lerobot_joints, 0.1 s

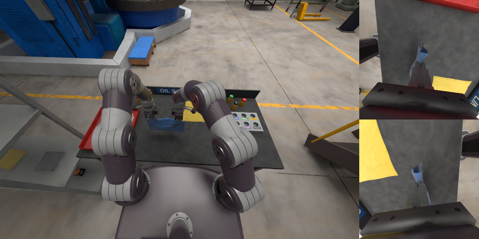R joints -28 40 18 81 0 41 -61, 470 27 210, 0 0 -100, -100 2 0, 2. L joints 2 36 13 99 0 33 -94, 472 206 208, -1 0 -100, 100 -2 -1, 2. Torso joints 814. Base. Camera 15 5 879, 57 3 -82, 5 -100 0
{"right_j1.pos": -27.8, "right_j2.pos": 40.1, "right_j3.pos": 17.7, "right_j4.pos": 80.7, "right_j5.pos": 0.1, "right_j6.pos": 41.3, "right_j7.pos": -61.0, "right_grip.pos": 2, "left_j1.pos": 2.4, "left_j2.pos": 36.5, "left_j3.pos": 12.6, "left_j4.pos": 98.6, "left_j5.pos": 0.0, "left_j6.pos": 32.5, "left_j7.pos": -93.6, "left_grip.pos": 2, "t1.pos": 814.3, "forward.pos": 0.0, "left.pos": 0.0, "turn_left.pos": 0.0}

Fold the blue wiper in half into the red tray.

{"right_j1.pos": -28.0, "right_j2.pos": 40.2, "right_j3.pos": 17.6, "right_j4.pos": 80.6, "right_j5.pos": 0.0, "right_j6.pos": 41.4, "right_j7.pos": -60.9, "right_grip.pos": 0, "left_j1.pos": 2.5, "left_j2.pos": 36.5, "left_j3.pos": 12.6, "left_j4.pos": 98.6, "left_j5.pos": 0.1, "left_j6.pos": 32.5, "left_j7.pos": -93.9, "left_grip.pos": 2, "t1.pos": 814.3, "forward.pos": 0.0, "left.pos": 3.9, "turn_left.pos": 0.0}
